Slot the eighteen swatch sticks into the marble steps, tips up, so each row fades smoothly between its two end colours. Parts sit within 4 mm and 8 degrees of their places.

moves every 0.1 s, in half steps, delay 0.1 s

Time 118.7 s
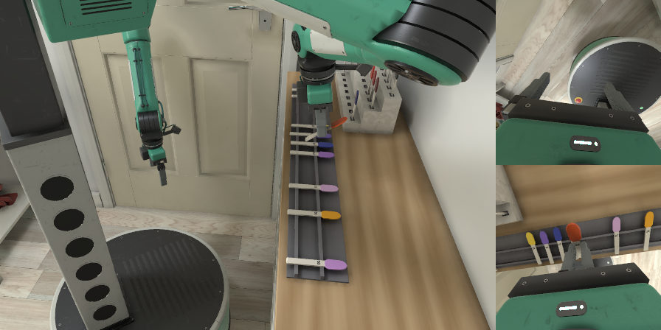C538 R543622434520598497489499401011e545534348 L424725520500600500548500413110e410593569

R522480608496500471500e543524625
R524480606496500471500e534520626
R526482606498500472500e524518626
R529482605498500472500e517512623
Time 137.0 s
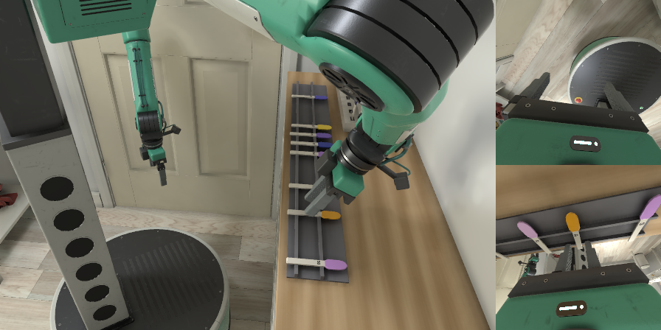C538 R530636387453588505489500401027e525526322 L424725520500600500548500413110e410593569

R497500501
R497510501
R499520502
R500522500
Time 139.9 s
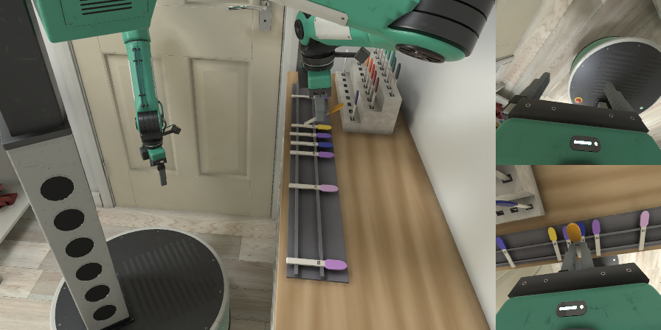C538 R545622451517598498489499401011e554535368 L424725520500600500548500413110e410593569

R522480605499500470500e517508623
R525480605499500470500e510502626
R526480606496500471500
R526482606496500471500
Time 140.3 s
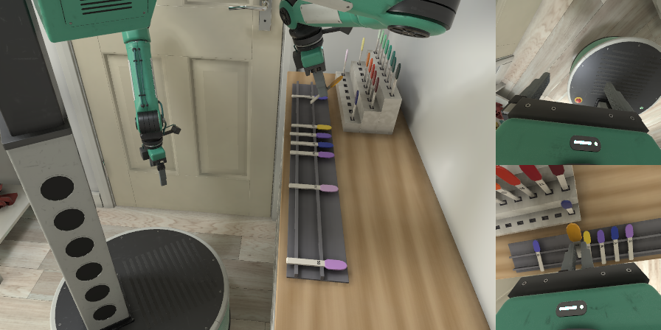C538 R549619471535593496489500401011e558537394 L424725520501600500548500413110e410593569

R527482604498500472500
R531480602498500472500e481498611
R538480599499498470500e476492608
R544480598499498470500e471496602
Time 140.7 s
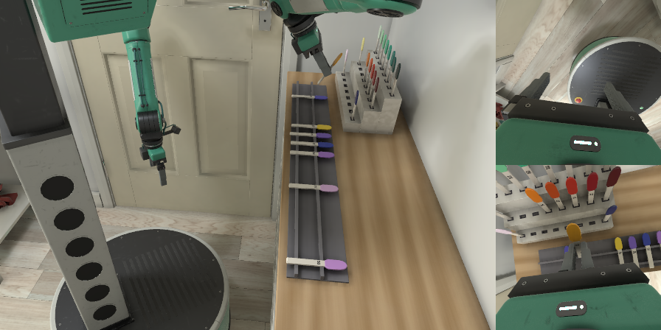C538 R555616494554584493489499401011e555538418 L424725520501600500548499413110e410593569

R552482590498500472500e468498592
R567484576496500471500e468498578
R580490550496500471500e474500555
R586498516498498472500e486504527
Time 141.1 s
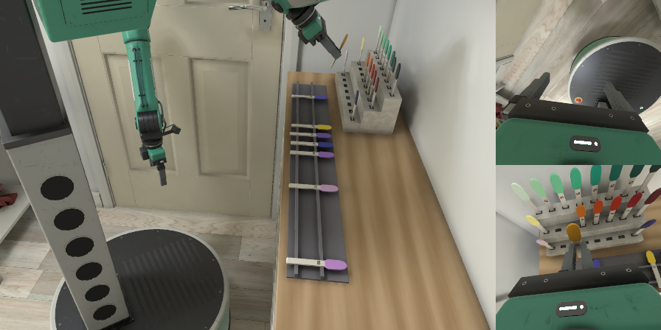C538 R568612516572569491488499401011e549537438 L424725520501600500548499413110e410593569

R579506494499498473500e492508512
R564512486498498474500
R541516490496500481500
R525516493497500486500
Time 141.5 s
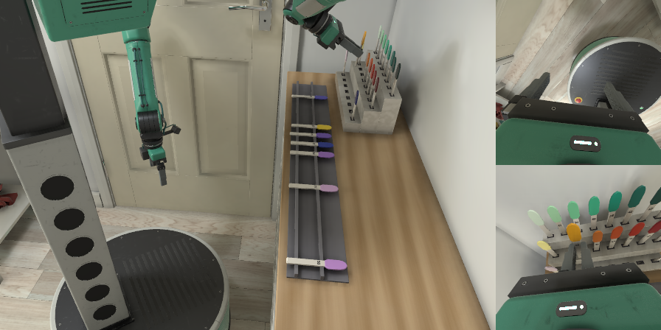C538 R582612518583555490489500401011e546538442 L424725520501600500548499413110e410593569

R511510495
R503508495
R501504496501500498500
hold
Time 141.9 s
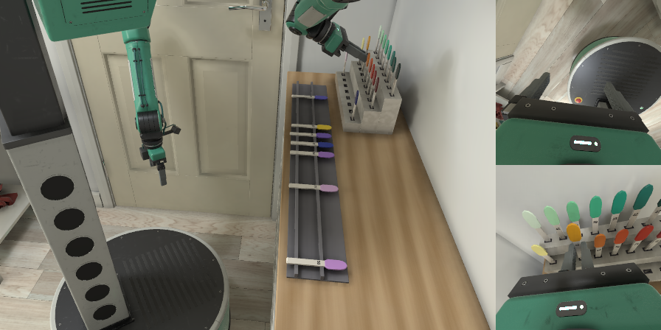C538 R587615518587547490489499401011e545541444 L424725520501600500548499413110e410593569

hold
hold
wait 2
R500498493
hold
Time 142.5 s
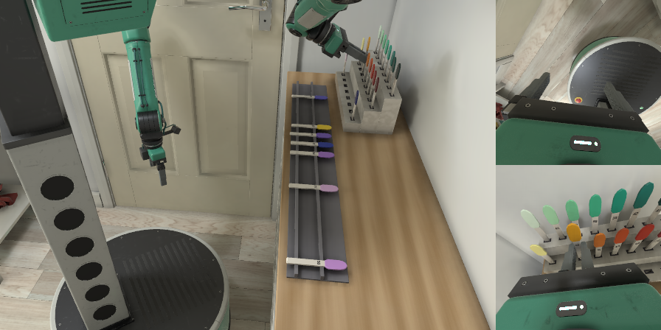C538 R587616517588547490489499401011e545541444 L424725520501600500548499413110e410593569

hold
hold
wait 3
R499502497
R498506496
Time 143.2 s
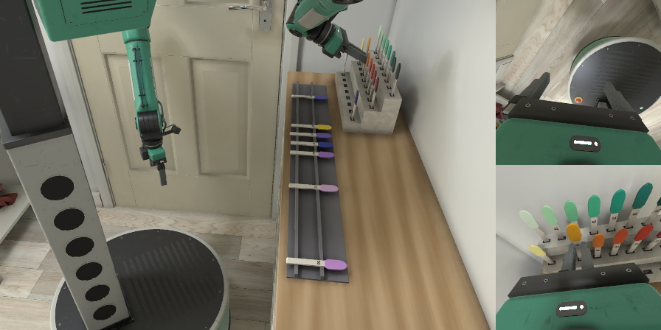C538 R587616517588547490489499401011e545541443 L424725520501600500548499413110e410593569

R498510496
R499512497
R498518499
R498524499
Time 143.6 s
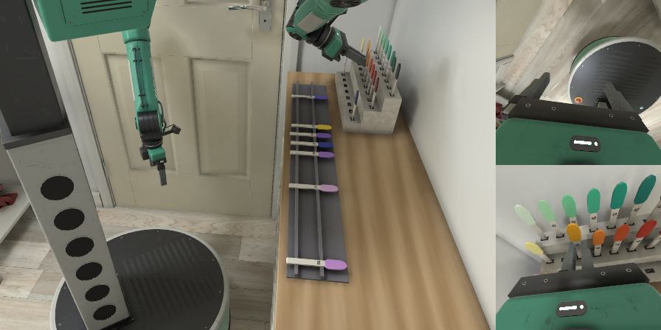C538 R587618517588547490489499401011e544543444 L424725520501600500548499413110e410593569

R499522497
R499516497e492508512
hold
R499500497
